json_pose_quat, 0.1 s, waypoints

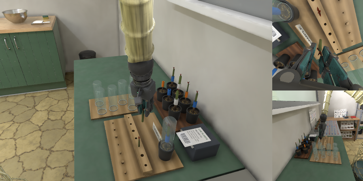R 638 -419 153, 22 3 -98, -11 99 0, 20. Base. Camera 133 -760 644, 66 51 -55, 62 -79 1
{"arm": {"position": [0.638, -0.419, 0.153], "rotation": [0.109, -0.055, 0.993, 0.007], "gripper": 0.020}, "base": [0.000, 0.000, 0.000]}

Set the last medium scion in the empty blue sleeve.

{"arm": {"position": [0.735, -0.416, 0.184], "rotation": [0.111, -0.055, 0.992, 0.006], "gripper": 0.019}}
